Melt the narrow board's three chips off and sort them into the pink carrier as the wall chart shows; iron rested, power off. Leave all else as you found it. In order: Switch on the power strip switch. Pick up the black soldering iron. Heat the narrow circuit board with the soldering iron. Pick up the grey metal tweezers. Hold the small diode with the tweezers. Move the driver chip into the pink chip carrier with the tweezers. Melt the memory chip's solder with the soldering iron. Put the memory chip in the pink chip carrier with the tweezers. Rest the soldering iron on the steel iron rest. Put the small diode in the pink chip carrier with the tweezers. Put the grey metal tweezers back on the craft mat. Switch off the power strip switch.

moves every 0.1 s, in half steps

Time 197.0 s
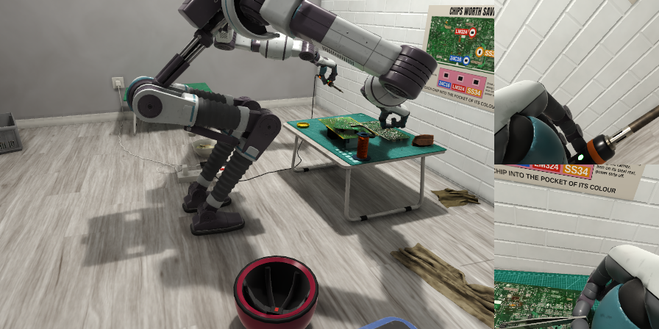C524 R653630639504593537600497498000t524547633i528565635m509554586e607548510 L614608798513593536409525468017t522461654i532424653m505424651e469544778

Rm500500496
Rm500500496
Rm500500496
hold
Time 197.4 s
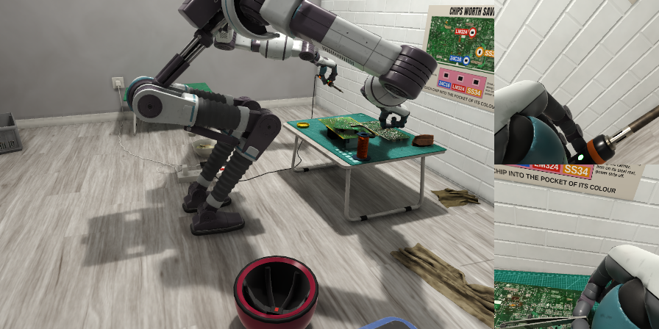C524 R653630639504593537600497498000t524548633i528565635m509554581e607548510 L614608798513593536409525468017t522461654i532424653m505424651e469544778

Rm500501497
R500498500
R500486500e506488500
R498476506e508486500
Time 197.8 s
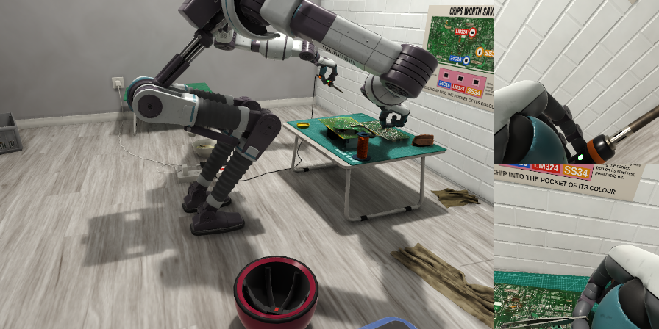C524 R653628640504593537600496498000t524548633i528565635m509555579e608547510 L614608798513593536409525468017t522461654i532424653m505424651e469544778

R488476526e512496516
R478486550500498500500e516510536
R467494571500496500500e520520557
R461500584500494500500e520526569
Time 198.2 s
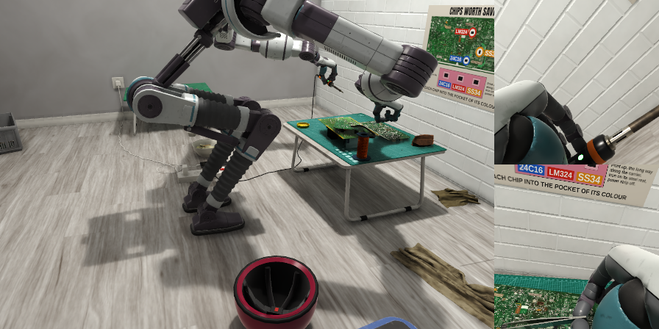C524 R648625651503593537600497500000t524548633i528565635m509555579e611548516 L614608798513593536409525468017t522461654i532424653m505424651e469544778

R459502590e520528577
R459502590500496500500e519528581
R459500590500494500500e517526581
R457500591500494500500e513526584
